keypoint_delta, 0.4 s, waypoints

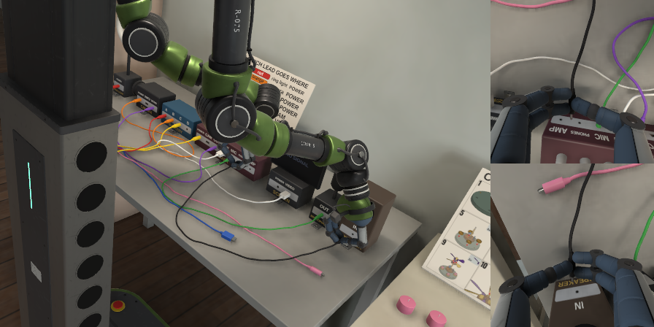R 374 701 881, -3 100 6, -68 -6 73, 0, tips 0 -8 127, 12 9 131, -12 9 131. L 90 679 1136, 2 100 -7, -79 6 62, 0, tips 0 8 127, 12 -9 131, -12 -9 131. Base. Camera 742, 9 50 86, 98 -18 0

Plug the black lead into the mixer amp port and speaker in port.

R514508511500501503497501499t500512494i500484488m500485488 L523529505501501499497501495t500486490i500515490m500514491 B500500500
